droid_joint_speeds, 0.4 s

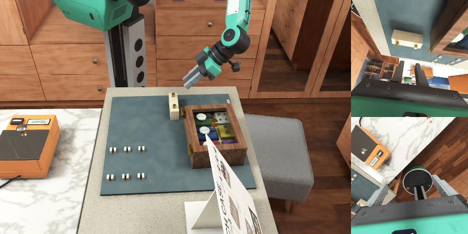R joints 114 8 -91 77 -67 97 -109, 575 59 347, 0 0 -100, 0 -100 0, 110. L joints 46 132 -87 113 163 -56 68, 237 587 145, 42 -55 -72, 80 60 1, 27. Torso joints 662. Base. Camera 1043 1043 796, -64 -40 -66, -54 84 1

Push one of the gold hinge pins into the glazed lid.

[0.00, 0.00, 0.00, -0.01, 0.00, 0.00, -0.01, 0.00, 0.82, -0.06, -0.80, 0.01, -0.17, -0.07, -0.17, 0.76, -0.002, 0.000, 0.000, 0.000]
